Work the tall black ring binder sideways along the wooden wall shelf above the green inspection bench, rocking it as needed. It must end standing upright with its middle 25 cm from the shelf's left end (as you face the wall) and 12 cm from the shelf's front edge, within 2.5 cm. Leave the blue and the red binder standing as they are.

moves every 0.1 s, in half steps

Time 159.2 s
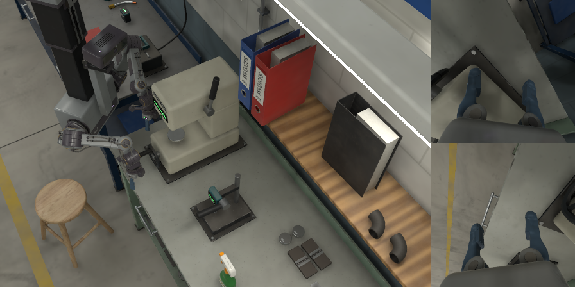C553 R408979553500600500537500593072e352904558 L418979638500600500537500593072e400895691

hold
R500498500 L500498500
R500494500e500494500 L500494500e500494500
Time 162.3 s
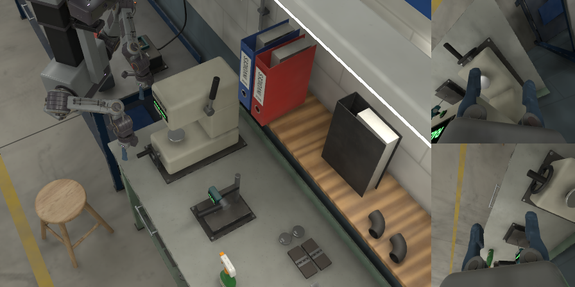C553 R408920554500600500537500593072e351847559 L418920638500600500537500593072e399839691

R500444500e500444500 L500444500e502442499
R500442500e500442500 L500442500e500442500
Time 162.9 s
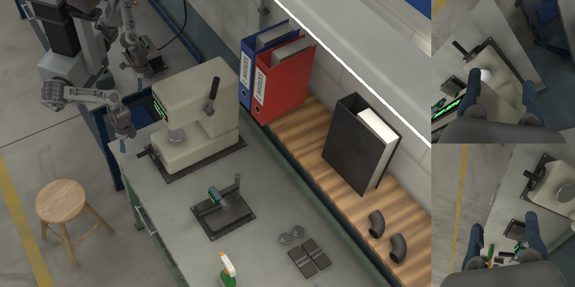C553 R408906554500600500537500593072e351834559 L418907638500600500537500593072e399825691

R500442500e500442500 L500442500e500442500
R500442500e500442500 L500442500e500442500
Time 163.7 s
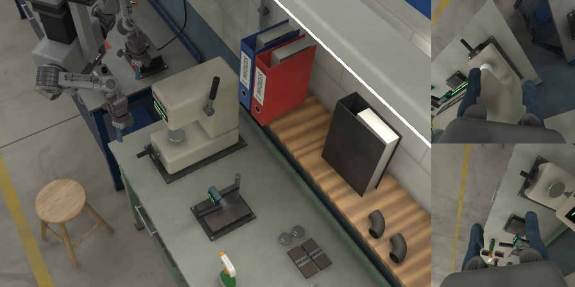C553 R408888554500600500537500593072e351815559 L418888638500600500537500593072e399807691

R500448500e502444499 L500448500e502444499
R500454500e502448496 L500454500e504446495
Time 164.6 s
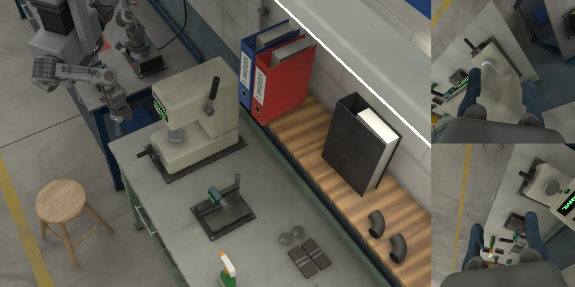C553 R408879554500600500537500593072e352804558 L418879638500600500537500593072e400795691

R502484492516520488500
R503468482530542473500
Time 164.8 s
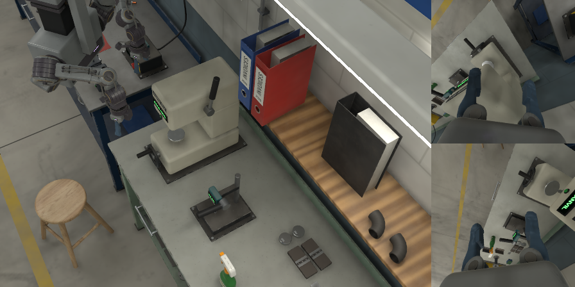C553 R408879553501600501538498592072e351804558 L418879638500600500537500593072e400795691

R500454474546560464500
R498450471551566460500
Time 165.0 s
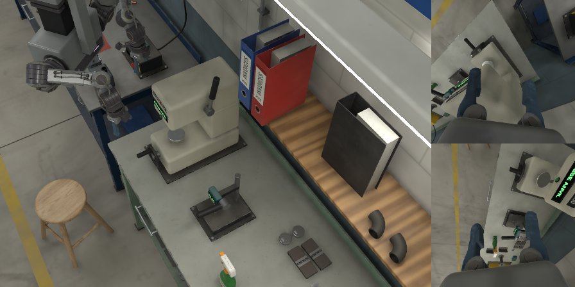C553 R408875551512599511551484585072e344807552 L418879638500600500537500593072e400795691

R495448470555566460500
R494446468555564460500e392596424
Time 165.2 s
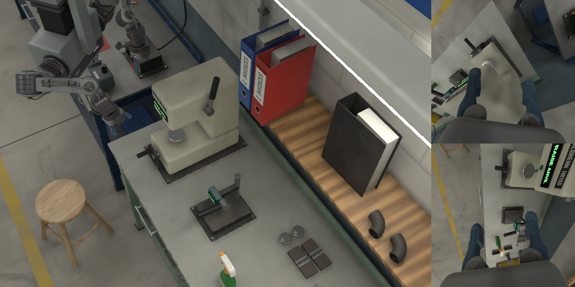C553 R408871549525594522563467570072e335812546 L418879638500600500537500593072e400795691

R492444465557564459500e399620427
R490442462557564459500e410638437
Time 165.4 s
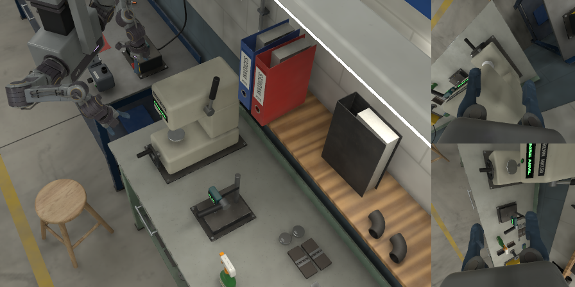C553 R407867547540586530569450552072e327820540 L418879638500600500537500593072e400795691

R487440458558566461500e422642452
R485438455556566462500e432640468
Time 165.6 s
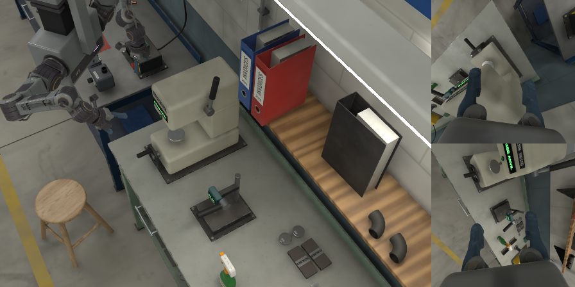C553 R407862543555576535569435531072e320831535 L418879638500600500537500593072e400795691

R482436450556568462500
R479434445556568462500
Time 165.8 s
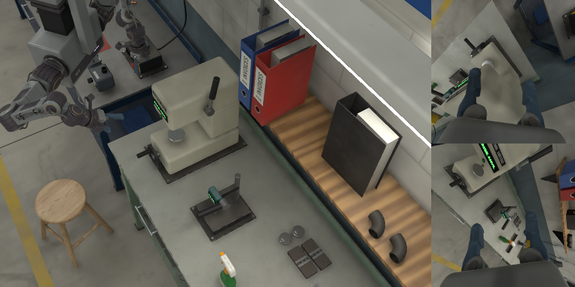C553 R405857540569564534566425507072e315842533 L418879638500600500537500593072e400795691

R474432441556568462500e447604506
R471428440557566463500e450586515
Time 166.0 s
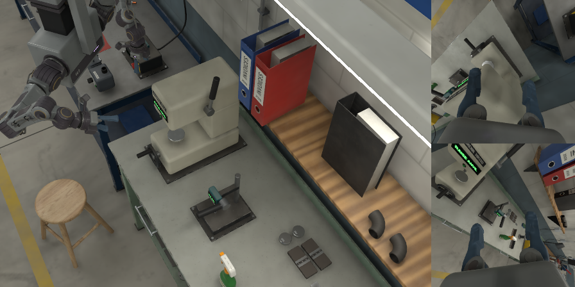C553 R404851535581551529557419484072e311851533 L418879638500600500537500593072e400795691

R466428436557568463500e452572519
R462426434557568463500e456560521
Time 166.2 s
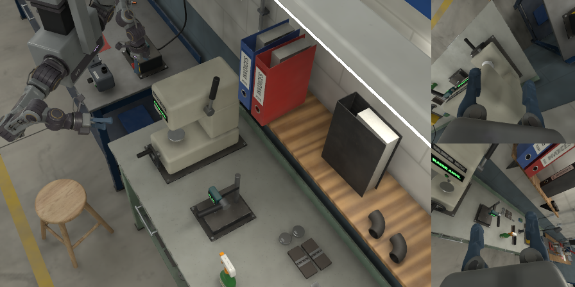C553 R401846530590539520544419462072e307857535 L418879638500600500537500593072e400795691

R460426433557566463500e462552522
R457426433559566462500
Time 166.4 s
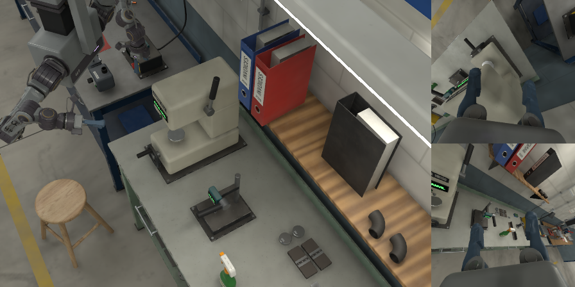C553 R398840525596527508527423442072e304861536 L418879638500600500537500593072e399795691

R452428433559564462500
R451430434560564460500e479524516
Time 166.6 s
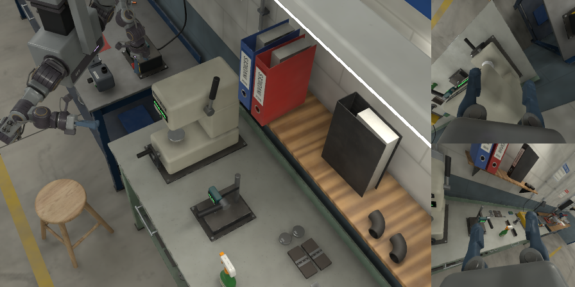C553 R394834520598517494508432427072e302864538 L418879638500600500537500593072e399795691

R450432432560564460500
R451434434558564458500
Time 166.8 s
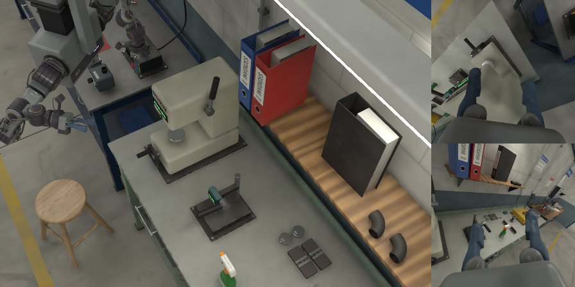C553 R390829514597509479487445418072e300866539 L418879638500600500537500593072e400795691

R451436434557564456500
R451440434555564456500
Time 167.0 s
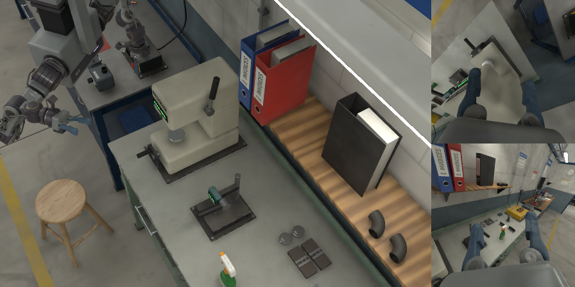C553 R386824509593503463467461414072e300866539 L418879638500600500537500593072e400795691

R452444436552564452500
R457450440546562454500
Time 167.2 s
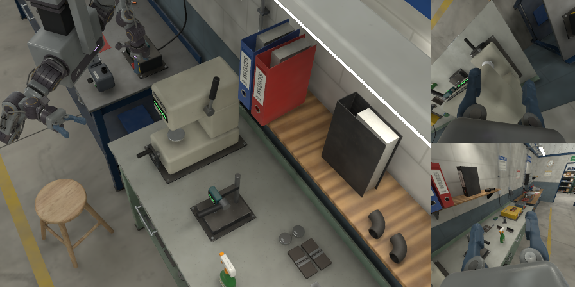C553 R382819504585498448449479417072e301864538 L418879638500600500537500593072e400795691

R470464457532546465500
R483480477518528479500
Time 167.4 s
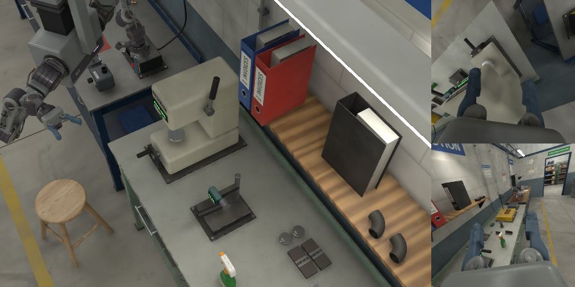C553 R379816499576495435435495424072e302862537 L418879638500600500537500593072e400795691

R495492492
hold
